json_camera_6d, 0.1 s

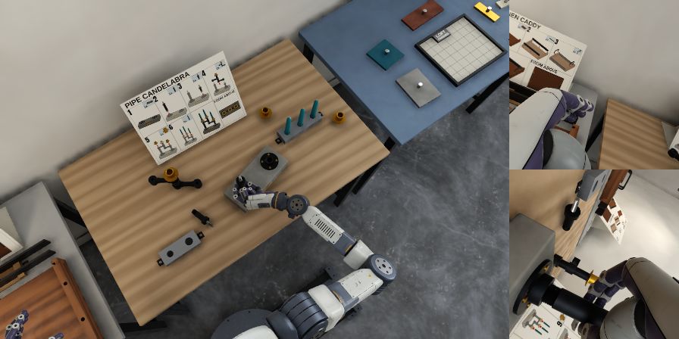R -45 59 1380, -57 -65 51, -81 56 -18, 19, tips 15 30 124, 23 64 125, 6 64 125, -10 43 56, -22 42 51. L -564 414 1015, 39 -53 75, 89 42 -17, 96, tips 15 12 123, 21 -106 124, 4 -106 125, -13 -107 122, -28 -104 102. Base. Camera 1435, -2 -35 -93
{"right": {"position": [-0.045, 0.059, 1.380], "rotation": [0.169, 0.513, 0.842, -0.805, 0.564, -0.182], "gripper": 0.019, "thumb": [0.015, 0.030, 0.124], "index": [0.023, 0.064, 0.125], "middle": [0.006, 0.064, 0.125], "ring": [-0.010, 0.043, 0.056], "little": [-0.022, 0.042, 0.051]}, "left": {"position": [-0.564, 0.414, 1.015], "rotation": [0.222, -0.741, -0.634, 0.892, 0.417, -0.175], "gripper": 0.096, "thumb": [0.015, 0.012, 0.123], "index": [0.021, -0.106, 0.124], "middle": [0.004, -0.106, 0.125], "ring": [-0.013, -0.107, 0.122], "little": [-0.028, -0.104, 0.102]}, "base": [0.000, 0.000, 0.000]}

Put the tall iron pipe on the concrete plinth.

{"right": {"position": [-0.045, 0.062, 1.384], "rotation": [0.169, 0.513, 0.842, -0.805, 0.564, -0.182], "gripper": 0.004, "thumb": [0.018, 0.063, 0.110], "index": [0.021, 0.046, 0.119], "middle": [0.005, 0.049, 0.119], "ring": [-0.011, 0.043, 0.055], "little": [-0.022, 0.042, 0.051]}, "left": {"position": [-0.564, 0.414, 1.014], "rotation": [0.222, -0.741, -0.634, 0.892, 0.417, -0.174], "gripper": 0.096, "thumb": [0.015, 0.012, 0.123], "index": [0.021, -0.106, 0.124], "middle": [0.004, -0.106, 0.125], "ring": [-0.013, -0.107, 0.122], "little": [-0.028, -0.104, 0.102]}, "base": [0.000, 0.000, 0.000]}
